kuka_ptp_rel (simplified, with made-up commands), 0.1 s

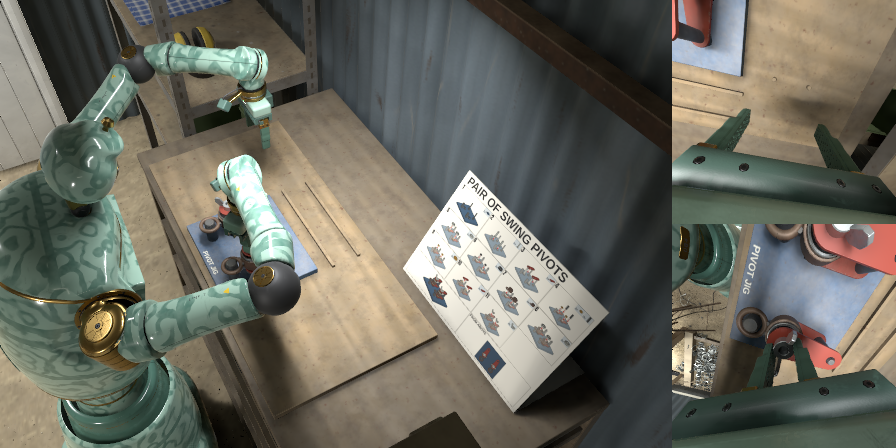R joints 124 24 -94 112 -104 106 -74, 422 -57 130, 0 0 -100, 80 60 0, 25. L joints 127 42 -103 86 146 -117 83, 563 260 156, 0 0 -100, -4 100 0, 90. Torso joints 228. Base. Camera 207 -960 1233, 28 59 -75, 90 -44 -1

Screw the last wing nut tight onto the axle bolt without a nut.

R: PTP_REL {A1 -0.24, A2 -0.05, A3 0.25, A4 -0.07, A5 -0.32, A6 0.39, A7 4.88}
R: GRIP(0.0)
